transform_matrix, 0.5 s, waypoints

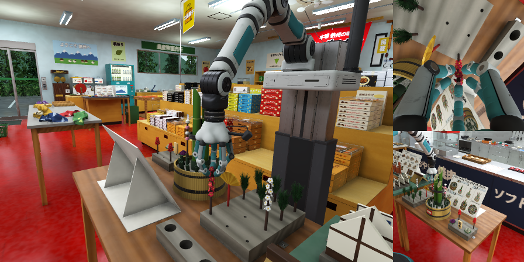R 678 118 937, 0 -1 -100, 89 -45 0, 31, tips 0 -23 146, 22 -7 147, 14 19 146, -14 19 146, -22 -7 147. Base. Camera 1084 580 1190, -58 -78 -22, -80 59 2
matrix: 0.450 0.893 0.000 0.678 0.893 -0.450 -0.007 0.118 -0.007 0.003 -1.000 0.937; gripper: 0.031; thumb: 0.000 -0.023 0.146; index: 0.022 -0.007 0.147; middle: 0.014 0.019 0.146; ring: -0.014 0.019 0.146; little: -0.022 -0.007 0.147
base: 0.000 0.000 0.000

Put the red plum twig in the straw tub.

matrix: 0.450 0.893 0.002 0.678 0.893 -0.450 -0.007 0.118 -0.005 0.005 -1.000 0.931; gripper: 0.020; thumb: 0.000 -0.018 0.147; index: 0.013 -0.004 0.147; middle: 0.011 0.014 0.147; ring: -0.011 0.015 0.147; little: -0.013 -0.004 0.147
